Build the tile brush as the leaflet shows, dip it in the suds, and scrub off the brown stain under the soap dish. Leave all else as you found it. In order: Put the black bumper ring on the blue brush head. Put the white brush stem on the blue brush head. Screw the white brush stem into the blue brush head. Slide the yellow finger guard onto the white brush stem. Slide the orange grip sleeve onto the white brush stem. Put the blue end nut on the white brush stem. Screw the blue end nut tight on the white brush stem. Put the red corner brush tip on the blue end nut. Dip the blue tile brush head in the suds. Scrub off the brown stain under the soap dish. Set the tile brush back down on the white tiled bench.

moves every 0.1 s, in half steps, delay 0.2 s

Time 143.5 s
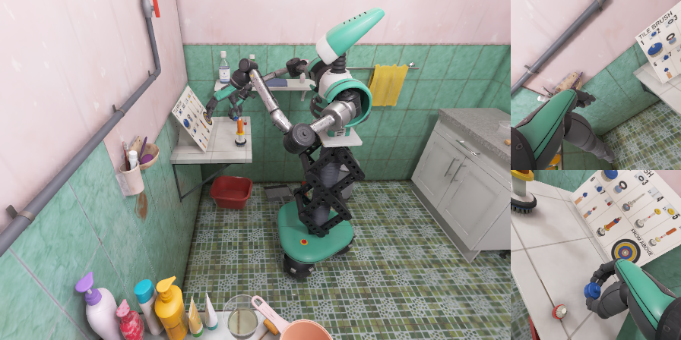C537 R465699665500600500424500435028t516527624i524570625m506570625r490542556l478541551e559618680 L466619507500600499600500502096t515512623i521394624m504394625r487393622l472396602e538622458

R510454428498414498500
R512456426500414498500
R510456428500414500500
R510456426500414498500t501517495m500493498r499500500
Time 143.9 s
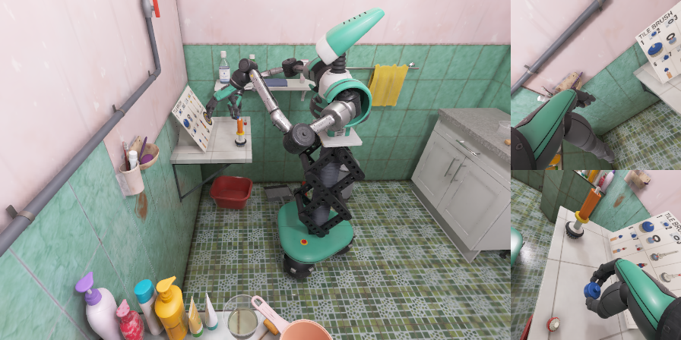C537 R468688649500600501480500402028t516527624i524570625m506569625r490543556l478541551e549617675 L466619507500600499600500502096t515512623i521394624m504394625r487393622l472396602e538622458

R510456428500414498500e437488449
R512454426500414498500e438484444
R512454427500414498500t501516496i498491498e444484441
R512454426500414498500e445484437
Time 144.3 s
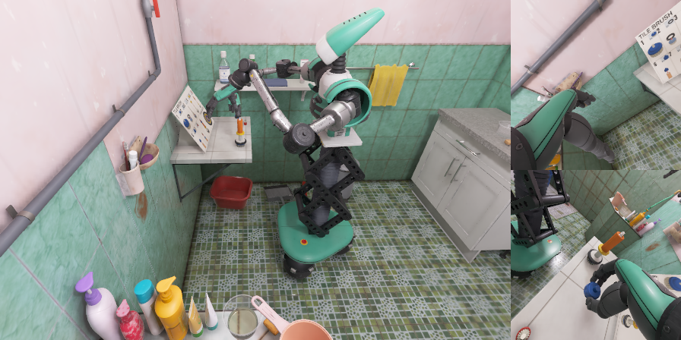C537 R470681637499600500532501405028t516527624i524570625m506570625r490543556l478541551e538616666 L466619507500600499600500502096t515512623i521394624m504394625r487393622l472396602e538622458

R510456428500414498500e448482434
R510456428500414500500e455482436
R510456428500416500500m500494498e457480436
R512456426500416500500t501515496e463478437
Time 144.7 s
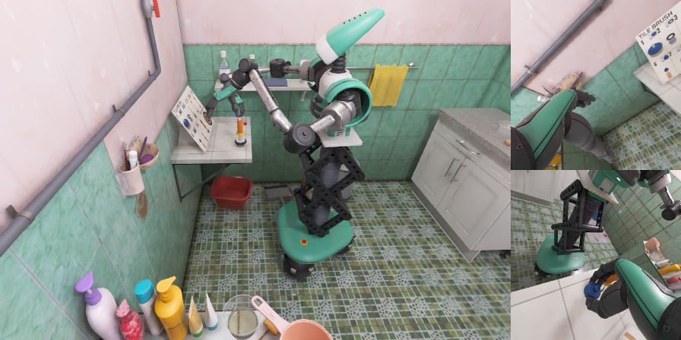C537 R472670621499600500584501446028t516527624i524570625m506570625r490543556l478541551e528612654 L466619507500600499600500502096t515512623i521394624m504394625r487393622l472396602e538622458

R512456427502416500500e467472436
R510454426500414500500e472452432
R510460428500418500500e478434431
R509476439500434500500e485450442
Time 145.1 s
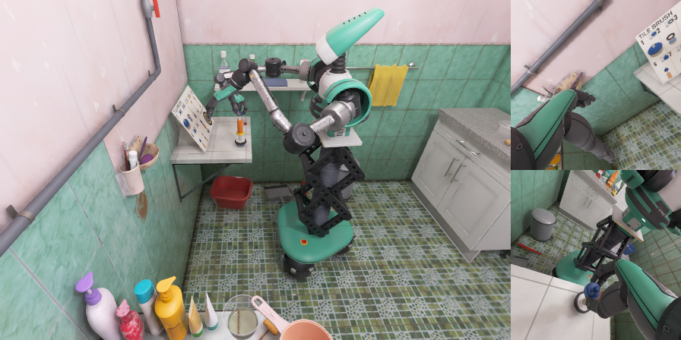C537 R475662606499600500600501503028t516527624i524570625m506570625r490543556l478541551e522606641 L466619507500600499600500502096t515512623i521394624m504394625r487393622l472396602e538622458

R508496455502452500500e491480459
R505504476500474498500e495498479
hold
R500500502500500500500
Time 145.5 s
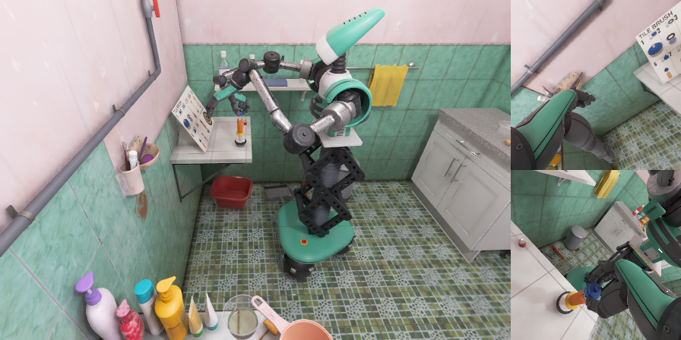C537 R477659597500600501593500537028t516527624i524570625m506570625r490543556l478541551e520599632 L466619506500600499600500502096t515512623i521394624m504394625r487393622l472396602e538622458

hold
hold
hold
R496510501502500502500
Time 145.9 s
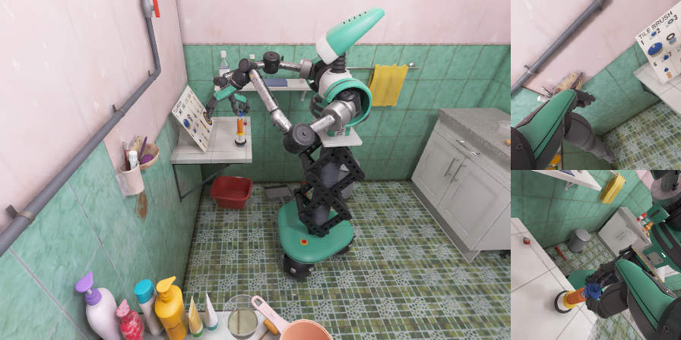C537 R477659597500600500592500539028t516527624i524570625m506570625r490543556l478541551e520599632 L466619507500600499600500502096t515512623i521394624m504394625r487393622l472396602e538622458

R495520503504500501500
R497524503504500501500
R498518500
R500510500
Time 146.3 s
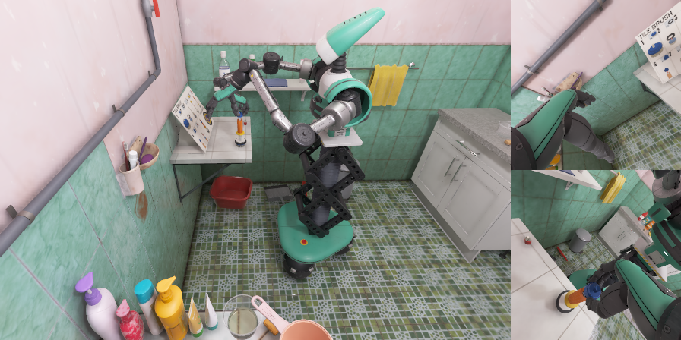C537 R476662597500600502592500538028t516527624i524570625m506570625r490543556l478541551e519601631 L466619507500600499600500502096t515512623i521394624m504394625r487393622l472396602e538622458

hold
hold
R500490500
R500480500
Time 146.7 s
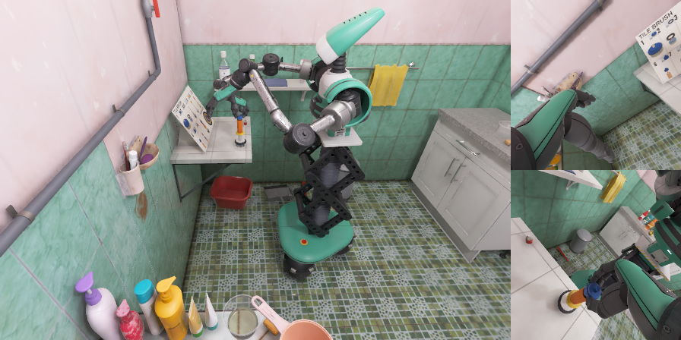C537 R476663597499600503592500539028t516527624i524570625m506570625r490543556l478541551e519601631 L466619507500600499600500502096t515512623i521394624m504394625r487393622l472396602e538622458

R500472500e502480500
R502472500e501474496
hold
R502490500
